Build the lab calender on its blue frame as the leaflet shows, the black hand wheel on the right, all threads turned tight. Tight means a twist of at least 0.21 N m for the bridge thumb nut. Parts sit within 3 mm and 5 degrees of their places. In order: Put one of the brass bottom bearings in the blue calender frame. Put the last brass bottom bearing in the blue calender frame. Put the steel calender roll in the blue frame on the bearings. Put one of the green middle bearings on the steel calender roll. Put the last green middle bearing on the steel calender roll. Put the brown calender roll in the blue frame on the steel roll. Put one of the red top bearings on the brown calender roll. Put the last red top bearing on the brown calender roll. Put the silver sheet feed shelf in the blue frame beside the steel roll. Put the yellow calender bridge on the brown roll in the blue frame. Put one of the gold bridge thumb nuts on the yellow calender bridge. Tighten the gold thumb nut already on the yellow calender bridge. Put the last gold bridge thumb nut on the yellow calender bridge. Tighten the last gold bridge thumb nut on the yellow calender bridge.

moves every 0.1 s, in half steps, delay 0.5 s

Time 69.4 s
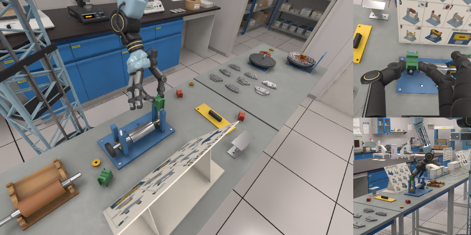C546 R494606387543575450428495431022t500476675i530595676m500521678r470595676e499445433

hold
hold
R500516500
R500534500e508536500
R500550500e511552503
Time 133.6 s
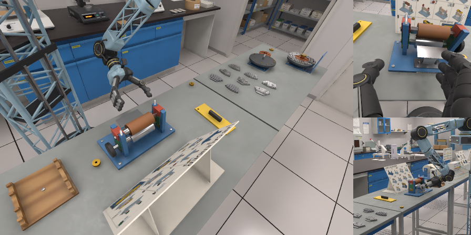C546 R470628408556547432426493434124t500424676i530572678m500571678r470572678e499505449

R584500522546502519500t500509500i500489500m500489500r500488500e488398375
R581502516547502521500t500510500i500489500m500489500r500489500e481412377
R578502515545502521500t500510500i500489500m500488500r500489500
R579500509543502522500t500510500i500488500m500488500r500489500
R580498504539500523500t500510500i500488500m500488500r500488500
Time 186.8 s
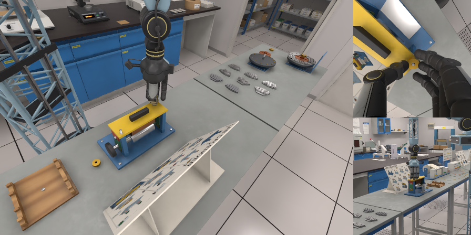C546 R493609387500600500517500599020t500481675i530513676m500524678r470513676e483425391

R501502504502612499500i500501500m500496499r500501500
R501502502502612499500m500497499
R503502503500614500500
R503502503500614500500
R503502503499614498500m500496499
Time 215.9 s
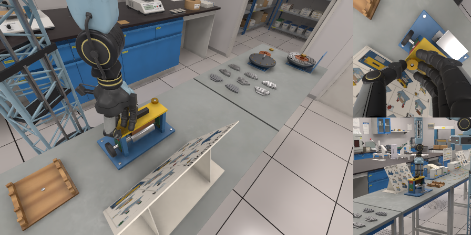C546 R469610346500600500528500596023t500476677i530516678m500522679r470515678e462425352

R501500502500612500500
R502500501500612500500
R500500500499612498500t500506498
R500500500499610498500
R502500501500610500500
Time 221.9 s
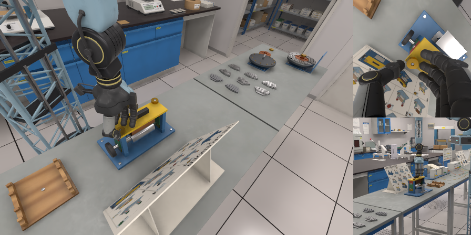C546 R468609345500600501506499600033t500471676i530527678m500527678r470527678e460424351

R502508501498434501500
R501516502500474500500
R500514500
R499506498e503506497
Re499500498
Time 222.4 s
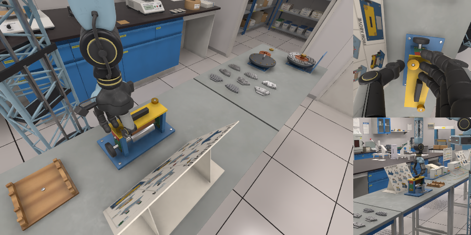C546 R469609345500600500420500560033t500471676i530527678m500527678r470527678e460424351

hold
hold
R500494500t500501500i500499500m500499500r500499500
R498488501t500502499i500500501r500500501
R498488501t500506499i500498500m500497500r500498500
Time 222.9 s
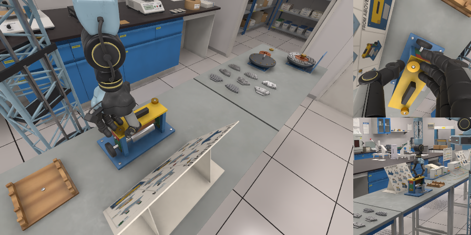C546 R469611345500600500410500543033t500471676i530527678m500527678r470527678e464426353

Rt500510497i500495499m500495499r500495499
Rt500512496i500494498m500494498r500493498
Ri500495498m500494498
Rt500508498i500496499m500493498r500496499
R500500500500508500500
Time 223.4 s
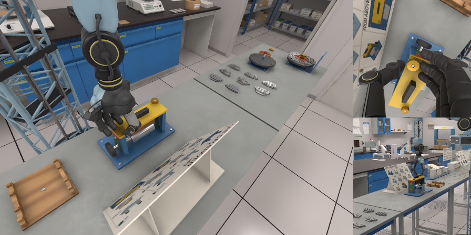C546 R469610346500600500410500543031t500472675i530526678m500527678r470527678e463425353

R500500500500546500500i500498500m500492498r500498500
R498500501500586500500i500498500m500491498r500498500
R498500501500608500500
R498500501500612500500t500507498i500498500m500490498
R498502501500612500500r500499500
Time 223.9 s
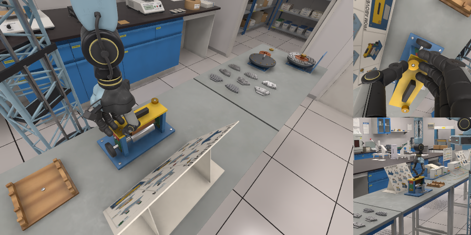C546 R469609345500600500410500543022t500480674i530519676m500525678r470520676e462425353

R498502501500612500500t500508498r500499500
R498502501500612500500i500499500
R499502502499612498500r500499500
R499502502499612498500t500509497i500499500m500490498r500499500
R501502504502612499500
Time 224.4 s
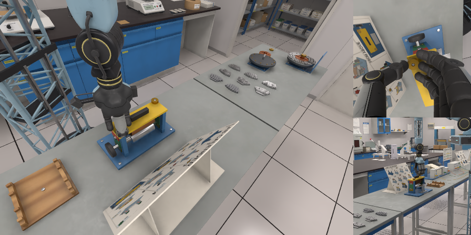C546 R469609345500600500469500595021t500480674i530517676m500524678r470518676e462424352

R501502504502612499500i500499500r500499500
R501502504502612499500
R501502504500610500500
R503502503500610500500
R503502503499610498500m500490497
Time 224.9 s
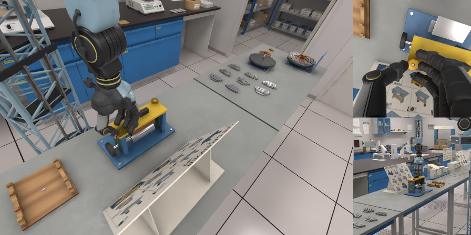C546 R468609345500600499563501577020t500480675i530516676m500524678r470516676e462424352

R503502503501612498500
R502502501502612499500
R504502501500612500500t500510497r500499500
R505502503500610500500
R504502501499610498500
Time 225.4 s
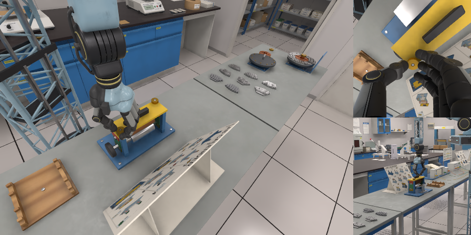C546 R468609346499600500599501489020t500480675i530515676m500523679r470516676e461424352

R504502499499612498500
R506502498500612500500e488504485
R506502498500612500500e484504479
R504502499500624500500e471504466
R503502497499634498500i500499500m500488496e456508449
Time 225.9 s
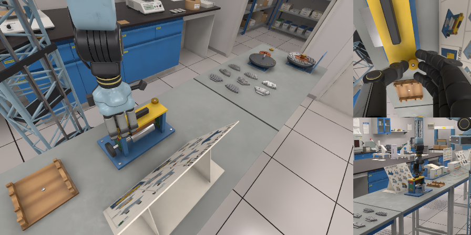C546 R468609346499600500544500410020t500481675i530515676m500524679r470515676e461424351

R503502495499618498500e443510438
R501502496500608500500
R501502496502602499500e447514446
R501504498500592500500
R499502496499590498500e458514459
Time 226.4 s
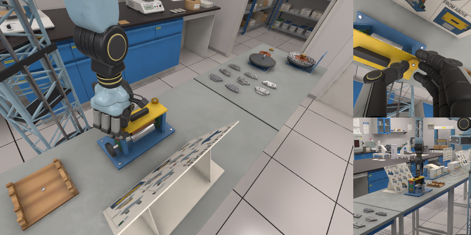C546 R468609346500600500450500414020t500481675i530515676m500525679r470515676e457425348

R499502498499588498500
R499502498500590500500
R499502498500590500500
R499504498500588500500t500504499m500493498
R498502501500588500500t500499500m500499500
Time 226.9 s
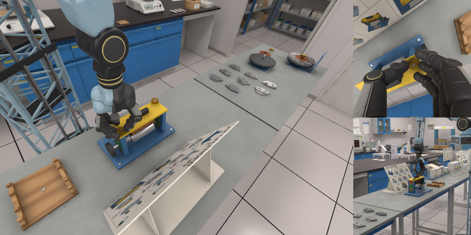C546 R469609346500600500401500486020t500481675i530514676m500525679r470515676e446427335

R498502501500582500500i500501500m500501500r500501500e471514475
R500500500499550498500
R499498498500508500500t500500499i500502500m500502500r500502500
R500498500500462500500t500499500i500502500r500502500
R501498502500428500500t500495500i500506500m500505500r500506500
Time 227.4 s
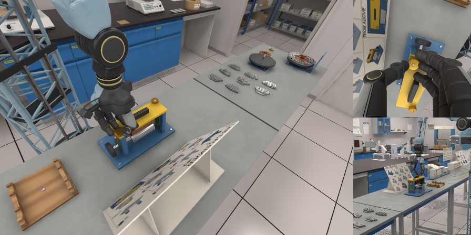C546 R469609345500600500421500561020t500481675i530514676m500525679r470515676e438429328

R501498502500412500500t500491500i500509501m500504499r500508501
R500498500500410500500t500491501i500509502m500501500r500508502e522490519
R502498499500410500500t500495501m500499500r500506502
R501500502500410500500m500497500
R501500502500410500500i500502500e524492521
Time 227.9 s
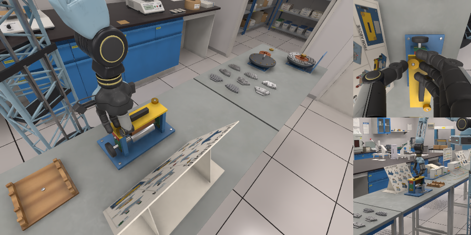C546 R469609346500600500430500571025t500479675i530516676m500527679r470517676e435430326

R501500502500410500500r500501500
R500498500498410501500i500501500
R499500502498410501500e528492528
R499500502498410501500e528492530
R501500502500410500500e534492535
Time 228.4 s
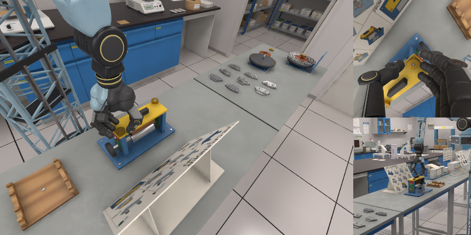C546 R469609346500600500400500499034t500470676i530526678m500528678r470526678e441428332

R500498500500404500500e543490545
R498500501501398502500e548490550
R498500501499394502500e546496548
R498500501498386501500
R498500501500384500500
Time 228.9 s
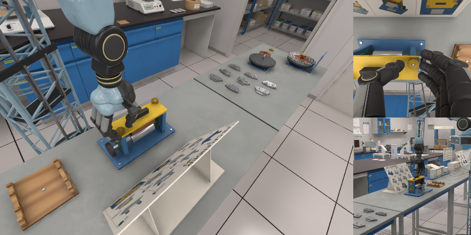C546 R469609346500600500432500427034t500470676i530527678m500527678r470527678e448426338

R496500499500390500500
R498500501500390500500
R498500501498390501500
R498500499498388501500
R499500498498390501500
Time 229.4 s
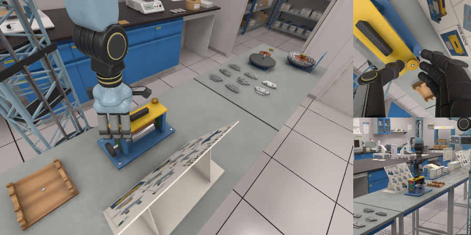C546 R469608346500600500518500402033t500470676i530527678m500527678r470527678e457424348

R499500498501390502500
R499500498501390502500
R500500500500388500500
R500500500500390500500
R499500498500390500500
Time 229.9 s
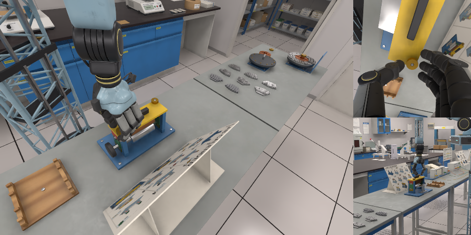C546 R468608346500600500592500462033t500470676i530527678m500527678r470527678e459424350

R502500499498390501500
R502500499498390501500
R502500499500390500500
R499500498500390500500
R499500498500390500500
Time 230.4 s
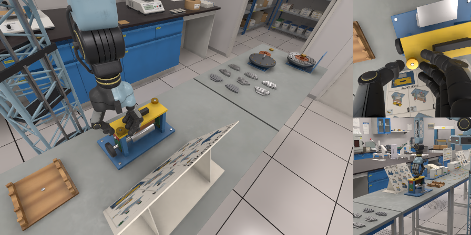C546 R468608346500600500583500556033t500470676i530527678m500527678r470527678e460424351

R502500501500388500500
R502500501498388501500
R501500502498390501500
R501498502500390500500
R500502500500414500500
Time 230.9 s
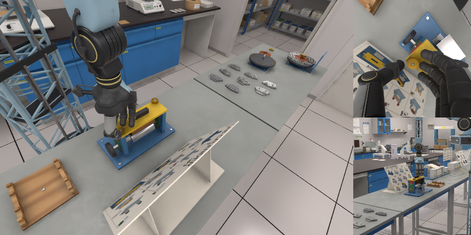C546 R468609345500600500498500600033t500470676i530527678m500527678r470527678e461424352

R499506498500456500500
R500508500
R502504501500500500500
R500502500
hold
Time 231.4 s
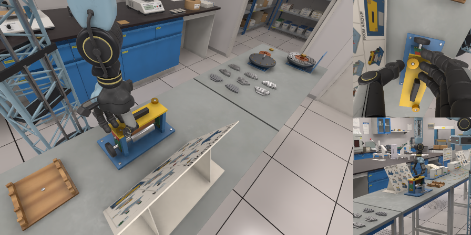C546 R469608346500600500415500553033t500470676i530527678m500527678r470527678e461424353

hold
Rt500501500m500499500r500499500
R500498500t500504499i500499500m500497499r500498499
Rt500508498i500497500m500495499r500496499
Rt500511497i500494499m500493498r500494499
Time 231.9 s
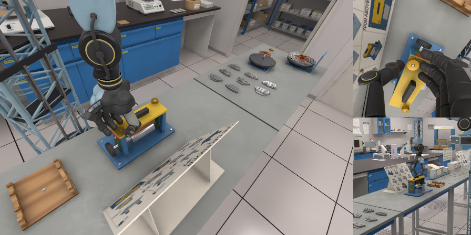C546 R469610346500600500410500543033t500470676i530527678m500527678r470527678e462425353

Rt500510497m500493498r500494499
Rt500509498i500494499m500492498r500494499
Rm500491498
R500500500500508500500i500497499m500490498r500497499
R500500500500544500500t500508498i500497500m500489498r500497500
R498500501500584500500m500488497
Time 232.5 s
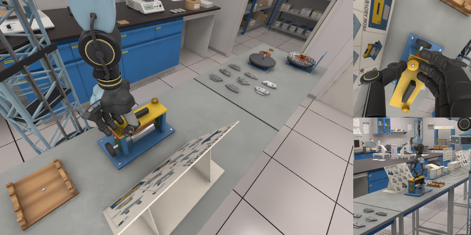C546 R469610346500600500410500544025t500477674i530523677m500525678r470522677e462425353

R498500501500608500500i500498500r500498500
R498502501500614500500t500509497m500487496r500498499
R498502501500612500500i500498500m500487497
R499500502502612499500r500499500
R501500502502612499500
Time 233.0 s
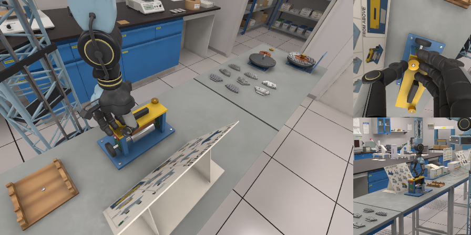C546 R469610345500600500421500561023t500479674i530517676m500526679r470516676e462425353

R501502502500612500500
R501502502500610500500
R501502502500610500500
R501502502502612499500
R501502502502612499500
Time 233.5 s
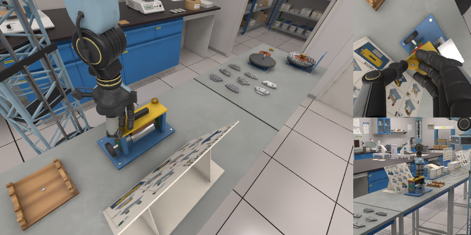C546 R468609345500600500509500600023t500479675i530515677m500525679r470514676e461425352

R502502501499612498500
R503502503499612498500
R502502501500612500500
R504502501502610499500
R504502501500610500500
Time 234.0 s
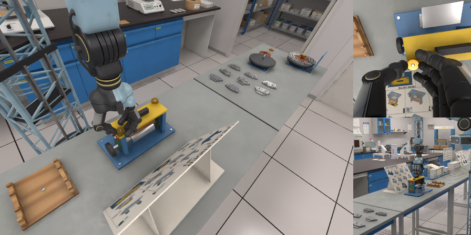C546 R468609345500600500589500547023t500478675i530515676m500524679r470514676e461425351

R504502501499612498500e488502485
R504502501499612498500
R504502499499616498500e479502474
R504502499500616500500e476502473
R504502499500612500500e465504461
